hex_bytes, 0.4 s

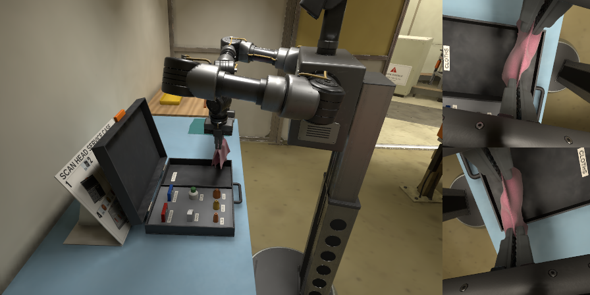R 16 522 1071, -2 99 -17, -99 0 11, 3. L 6 522 984, 2 98 18, 99 0 -11, 3. Base. Camera 697, 2 47 88, 100 -3 0

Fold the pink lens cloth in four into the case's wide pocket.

7F78037F4800800800FFF80D8027FC800800800F537B47FC971
